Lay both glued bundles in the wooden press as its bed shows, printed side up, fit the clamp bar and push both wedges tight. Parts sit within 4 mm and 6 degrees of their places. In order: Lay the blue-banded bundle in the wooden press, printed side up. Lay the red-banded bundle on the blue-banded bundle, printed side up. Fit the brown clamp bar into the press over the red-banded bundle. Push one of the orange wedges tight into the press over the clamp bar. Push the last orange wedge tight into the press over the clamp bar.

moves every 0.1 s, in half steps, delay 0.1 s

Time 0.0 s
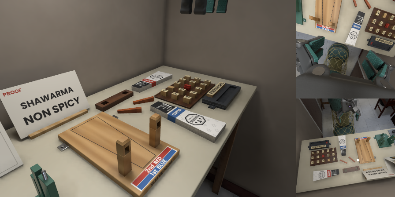C527 R532504362500600500562500578112e643403380

hold
R501500507
R500500523500500500480
R500502548
R500506576
R501532580e502526542
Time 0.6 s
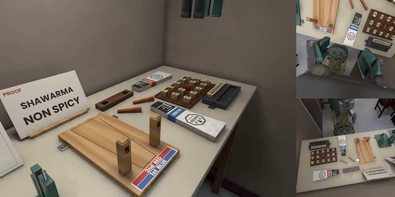C527 R532504370500600500562500578092e644404382

R501568567500502500500e487532543
R499594544e475532532
R498604520e466528521
R501604504e461526515
R502602499501502502500e459526512
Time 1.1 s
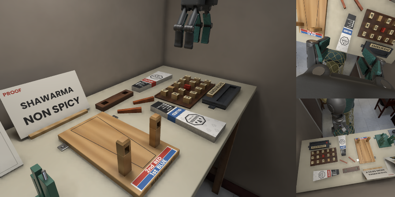C527 R532526383500600500563500578092e639413392

R502602499e455528510
R500602500e452530510
R500602500e449534509
R499602498e448536508
R500592497e452536507
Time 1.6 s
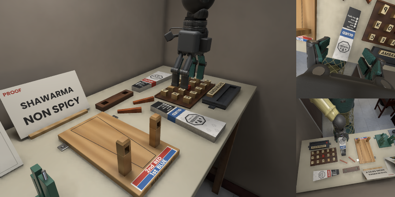C527 R532555383500600500564500577092e627421395

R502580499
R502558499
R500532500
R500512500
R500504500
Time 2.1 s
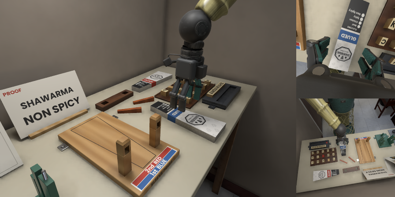C527 R532572383500600500564500577092e616428396

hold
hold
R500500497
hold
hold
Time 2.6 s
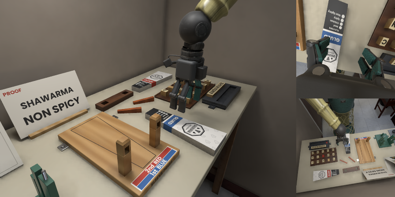C527 R532572383500600500564500577092e616429396

hold
hold
R496498485
R490498470
R482498451e474498477
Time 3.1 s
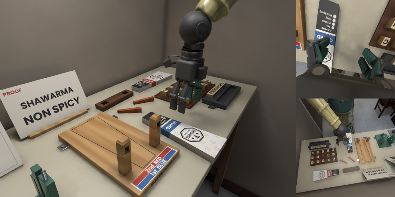C527 R532572381500600500564500577092e615428395

R477498442
R483500452499502498500
R490500470
R496500488500500500500
hold
